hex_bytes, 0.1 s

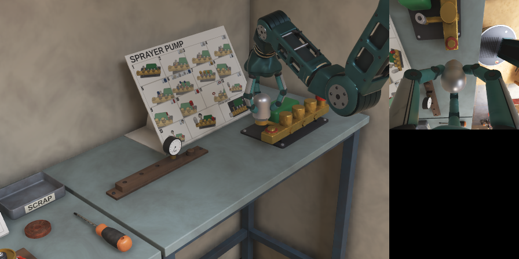R 164 555 1289, 0 100 0, 21 0 -98, 41, tips 0 -29 152, 25 14 152, -24 14 152. Base. Camera 707, -1 44 90, 100 3 0

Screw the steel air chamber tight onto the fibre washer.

8967957FE7FC7FC7DDD39800800800800800800800800800800800800
